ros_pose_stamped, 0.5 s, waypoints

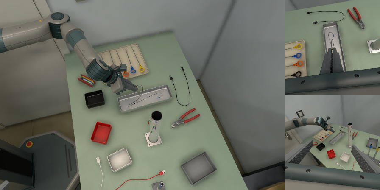R 371 -366 483, 60 69 -41, 62 -72 -31, 128. L 747 66 164, 57 1 -82, 0 -100 0, 2. Camera 644 -453 1063, 13 46 -88, 96 -27 0
right_pose: {position: {x: 0.3707, y: -0.3658, z: 0.4826}, orientation: {x: -0.814, y: -0.210, z: -0.446, w: 0.307}}
right_gripper: {position: 0.1280}
left_pose: {position: {x: 0.7469, y: 0.0660, z: 0.1635}, orientation: {x: -0.955, y: -0.002, z: -0.296, w: 0.002}}
left_gripper: {position: 0.0023}

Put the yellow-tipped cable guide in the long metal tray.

right_pose: {position: {x: 0.3707, y: -0.3658, z: 0.4826}, orientation: {x: -0.814, y: -0.211, z: -0.447, w: 0.307}}
left_pose: {position: {x: 0.8293, y: 0.0662, z: 0.0874}, orientation: {x: -0.954, y: -0.001, z: -0.301, w: 0.001}}
left_gripper: {position: 0.0004}
